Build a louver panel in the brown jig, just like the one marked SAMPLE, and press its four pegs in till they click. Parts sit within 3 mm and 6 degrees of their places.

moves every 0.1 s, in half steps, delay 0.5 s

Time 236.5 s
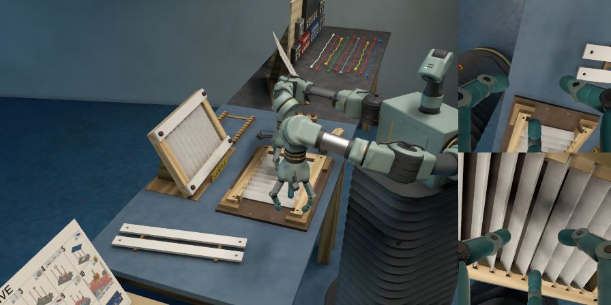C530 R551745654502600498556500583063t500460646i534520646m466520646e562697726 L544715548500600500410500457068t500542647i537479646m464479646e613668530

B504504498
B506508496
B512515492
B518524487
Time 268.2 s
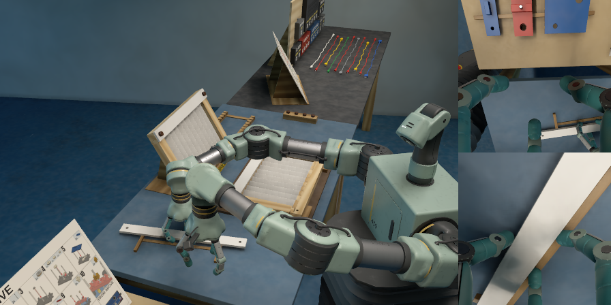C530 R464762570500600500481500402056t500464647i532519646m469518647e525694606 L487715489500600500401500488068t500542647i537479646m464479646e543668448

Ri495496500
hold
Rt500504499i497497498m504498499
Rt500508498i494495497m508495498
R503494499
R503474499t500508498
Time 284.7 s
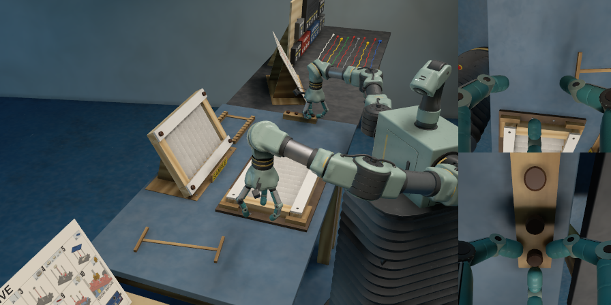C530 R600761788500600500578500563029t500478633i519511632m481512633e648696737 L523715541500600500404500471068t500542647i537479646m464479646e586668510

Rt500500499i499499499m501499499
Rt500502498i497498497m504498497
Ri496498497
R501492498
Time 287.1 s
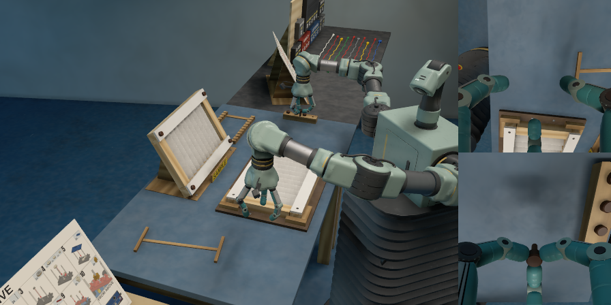C530 R577744761500600500578500563014t500484632i513507632m487507632e643689737 L523715541500600500404500471068t500542647i537479646m464479646e586668510

R454496361
R462496358
R472496356
R479496355e417514489
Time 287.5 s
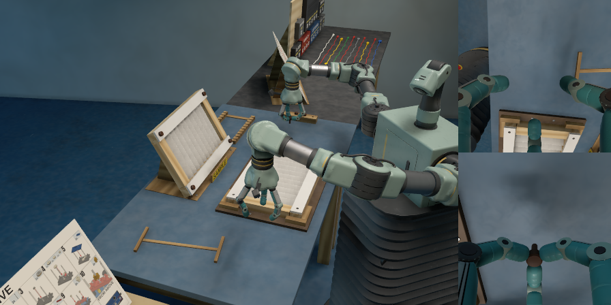C530 R564744742500600500578500563014t500484632i513507632m487507632e633691738 L523715541500600500404500471068t500542647i537479646m464479646e586668510

R489496353e412516485
R498496352
R506496354
R510496354
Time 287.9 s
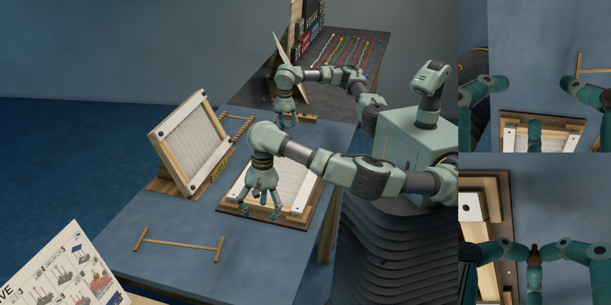C530 R556744720500600500578500563014t500484632i513507632m487507632e622693738 L523715541500600500404500471068t500542647i537479646m464479646e586668510

R515496353
R515496353
R517496354
R517496354
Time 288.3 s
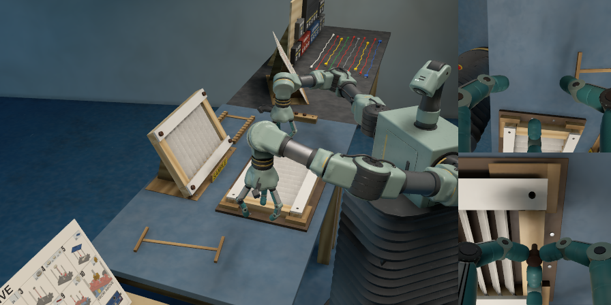C530 R553744700500600500578500563014t500484632i513507632m487507632e612694737 L523715541500600500404500471068t500542647i537479646m464479646e586668510

R518496352e366496412 Le498502504
R518496352
R518496352
R518496352
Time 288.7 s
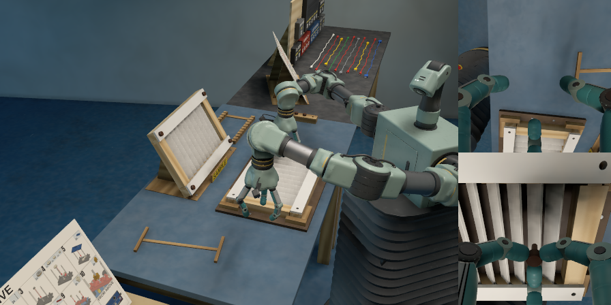C530 R554743677500600500578500563014t500484632i513507632m487507632e596695732 L523715541500600500404500471068t500542647i537479646m464479646e586668510

R518496352
R517496354500500500500
R517496354
R517498354
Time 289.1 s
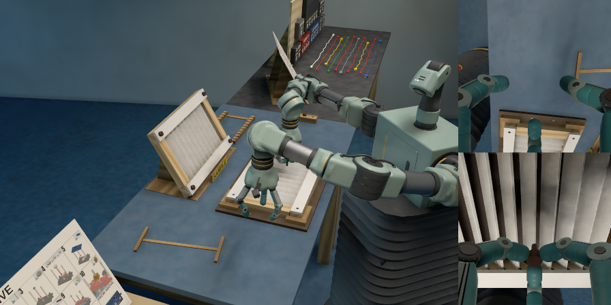C530 R555743653500600500578500563014t500484632i513507632m487507632e575695720 L523715541500600500404500471068t500542647i537479646m464479646e586668510

R517498359
R517498369
R513496392
R512496420
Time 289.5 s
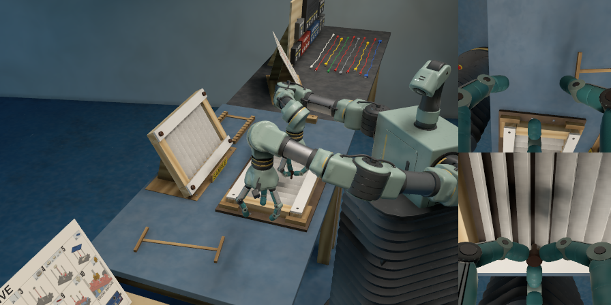C530 R557743627500600500578500563014t500484632i513507632m487507632e552695693 L523715541500600500404500471068t500542647i537479646m464479646e586668510

R509496451
hold
hold
hold
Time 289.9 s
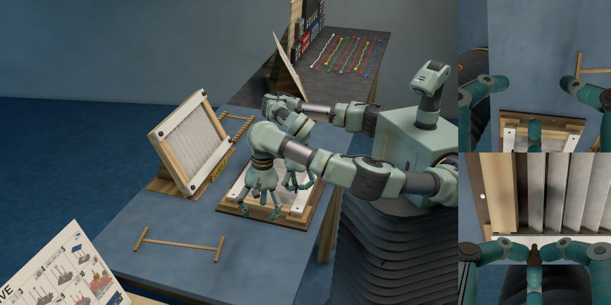C530 R558743606500600501578499563014t500484632i513507632m487507632e542696670 L523715541500600500404500471068t500542647i537479646m464479646e586668510

hold
hold
hold
R502498501
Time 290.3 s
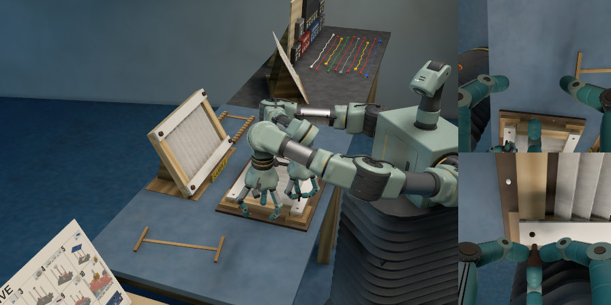C530 R559743598500600500578499563014t500484632i513507632m487507632e541696664 L523715541500600500404500471068t500542647i537479646m464479646e586668510

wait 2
R499522502498500504500m503497498
R497542501499500506500
R497546501499500506500
R498534499
R501522498
R503514499499500502500
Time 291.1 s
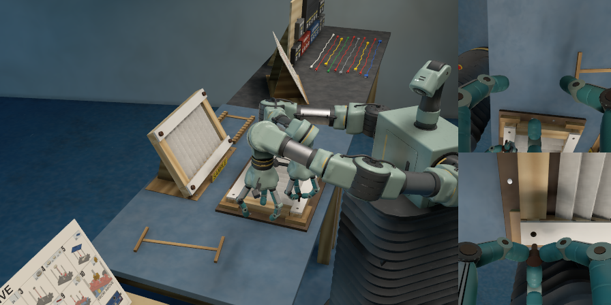C530 R559743598500600500578500563014t500484632i513507632m487507632e541696664 L523715541500600500404500471068t500542647i537479646m464479646e586668510

hold
hold
R502500501
hold
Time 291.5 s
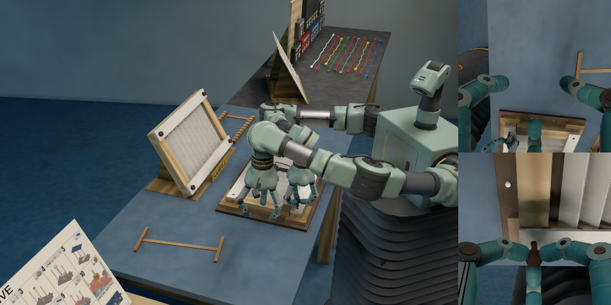C530 R558749598498600500578502563014t500484632i513507632m487506632e541699664 L523715541500600500404500471068t500542647i537479646m464479646e586668510

hold
hold
hold
R501500498
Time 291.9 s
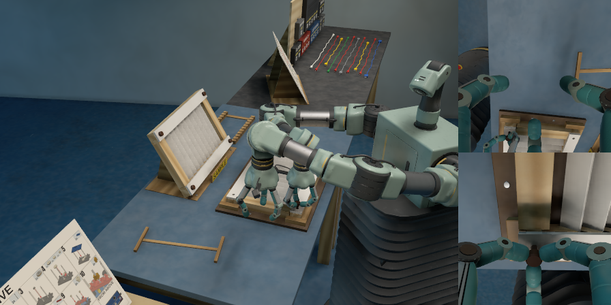C530 R558751598497600499578503563014t500484632i513507632m487506632e541701664 L523715541500600500404500471068t500542647i537479646m464479646e586668510

R501504498
R501508498i497497498m504499498
R503510499
R502512501
hold
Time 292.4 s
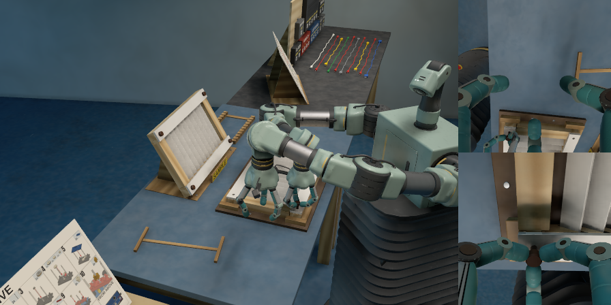C530 R558751598497600499578503563014t500484632i513507632m487506632e541701665 L523715541500600500404500471068t500542647i537479646m464479646e586668510

R502508501
hold
hold
hold
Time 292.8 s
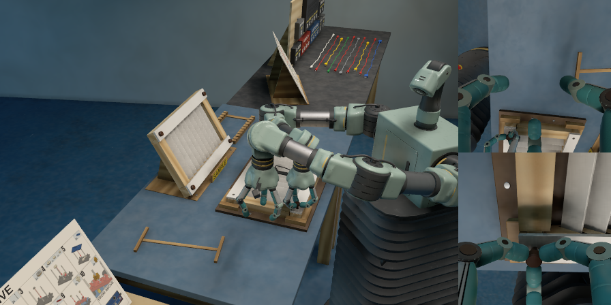C530 R558752598497600499578503563014t500484632i513507632m487507631e541701665 L523714541500600500404500471068t500542647i537479646m464479646e586668510

Ri497499498m502499499
Rt500501500i499500500m501500500
Rt500499500i501500500m499500500
Rt500497500i502501500m498501500
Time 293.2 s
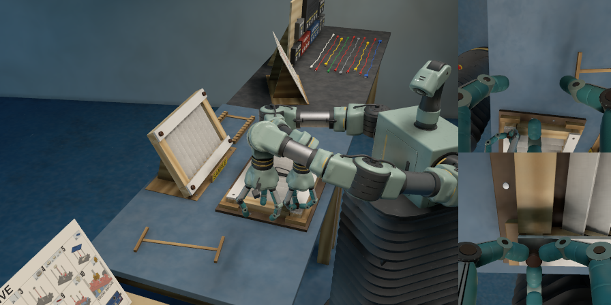C530 R558754598497600499577503563014t500484632i513507632m487507631e541702665 L523715541500600500404500471068t500542647i537479646m464479646e586668510

Rt500496500i503501500m497501500
Rm498501500
Rt500499500
Ri501501500m499501500
R504494500i501501501m499501501
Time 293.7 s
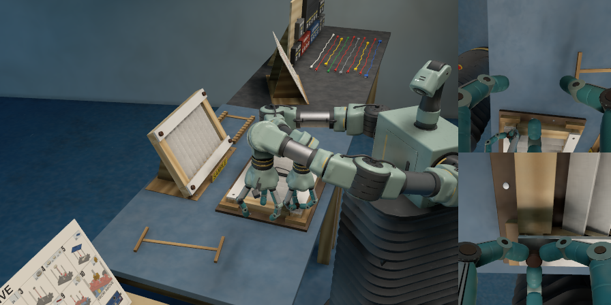C530 R558754598497600499578503563015t500484632i514507632m487507631e541702665 L523715541500600500404500471068t500542647i537479646m464479646e586668510

R504480500502500496500i501502501
R503464497501500494500t500504501i497499501m503499501
R503466497t500505501i496498500
Ri496498500m504498501
R503488499t500505500i495497500m504498500
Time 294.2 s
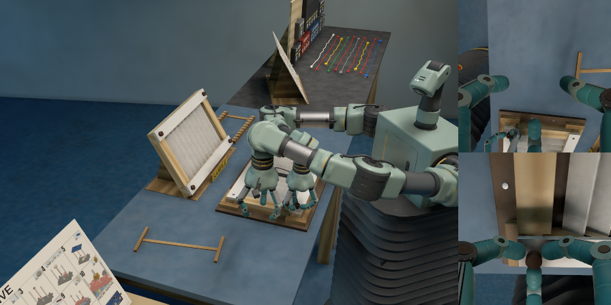C530 R558754598497600499578503563021t500481632i516509632m484509631e541702665 L523715541500600500404500471068t500542647i537479646m464479646e586668510

Rt500504500i496498500m504498500
Rt500504500i495498500m505497500
Rt500505500i495497500m504497500
Rt500505500i495497500m504497500
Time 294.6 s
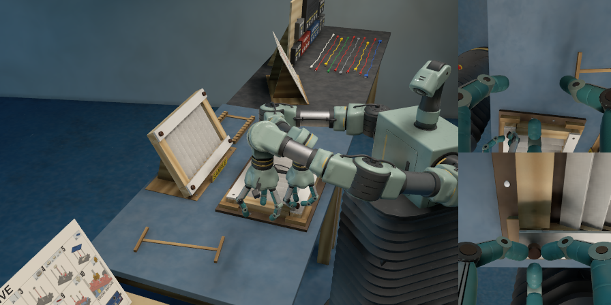C530 R558750597500600500578501563015t500485633i513508633m486508633e541700664 L523715541500600500404500471068t500542647i537479646m464479646e586668510

Rt500505500i495497500m505497500
Rt500501499i498499499m502499499
R502500501t500503498i496497497m504498497
R502506501t500504497i495497496m505498496
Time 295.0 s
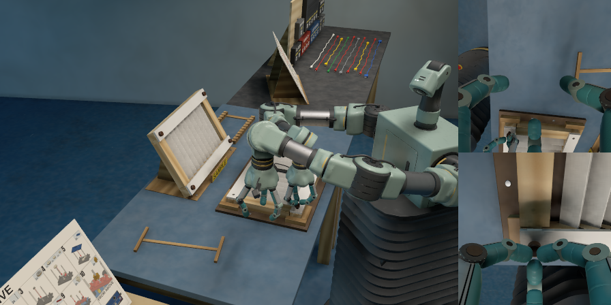C530 R558749597500600500578501563006t500489633i509506633m490505633e541700664 L523715541500600500404500471068t500542647i537479646m464479646e586668510

R503514499t500504498
R503518499
R503518499i496497497
R503522499t500505497i494496496m507497496
R500524500
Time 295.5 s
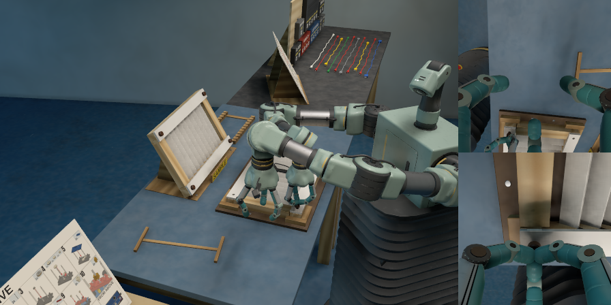C530 R558749598500600500578501563000t500492633i506504633m493504633e541700664 L523715541500600500404500471068t500542647i537479646m464479646e586668510

R500526500
R502522501
R502522501
hold
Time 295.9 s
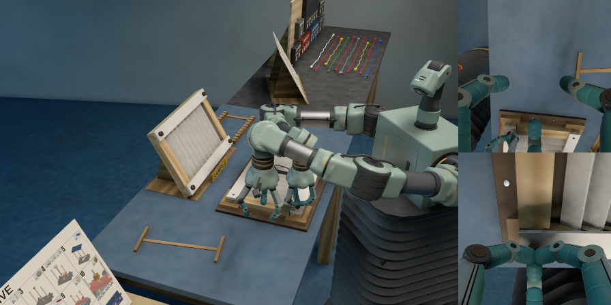C530 R559751597499600499578501563000t500493633i506505633m493504633e541701665 L523714541500600500404500471068t500542647i537479646m464479646e586668510

hold
R502498501
R502474501
R503452508
